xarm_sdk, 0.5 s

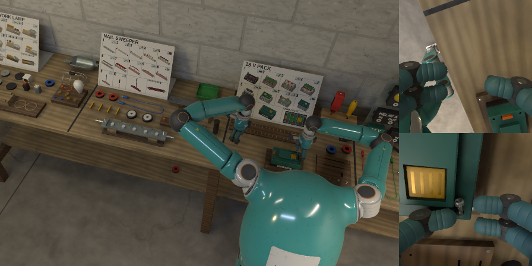R 415 -27 69, 6 0 -100, 99 14 6, 15, tips 0 -17 129, 12 15 131, -12 15 131. L 343 282 173, 0 0 -100, 93 -37 0, 33, tips 0 26 129, 12 -24 131, -12 -24 131. Base. Camera -786 299 1485, 64 10 -76, 22 -97 6
right.set_servo_cartesian([414.6, -27.2, 69.4, 176.8, 0.3, 98.2])
right.set_gripper_position(102)
right.move_thumb(0.0, -16.9, 129.2)
right.move_index(11.5, 15.2, 131.0)
right.move_middle(-11.5, 15.3, 130.6)
left.set_servo_cartesian([343.0, 281.9, 172.6, 179.8, 0.0, 68.5])
left.set_gripper_position(223)
left.move_thumb(0.0, 26.1, 129.2)
left.move_index(11.5, -24.0, 130.6)
left.move_middle(-11.5, -24.1, 130.7)
base.move(0.0, 0.0, 0.0)

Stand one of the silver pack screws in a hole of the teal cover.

right.set_servo_cartesian([414.2, -26.8, 67.2, 177.0, -0.3, 97.9])
right.set_gripper_position(68)
right.move_thumb(0.0, -14.2, 129.1)
right.move_index(11.5, 13.2, 130.5)
right.move_middle(-11.5, 13.8, 130.6)
left.set_servo_cartesian([343.0, 282.1, 172.6, 179.8, 0.0, 68.5])
left.set_gripper_position(227)
left.move_thumb(0.0, 26.0, 129.3)
left.move_index(11.5, -24.3, 130.7)
left.move_middle(-11.5, -24.3, 130.7)
base.move(0.0, 0.2, 0.0)
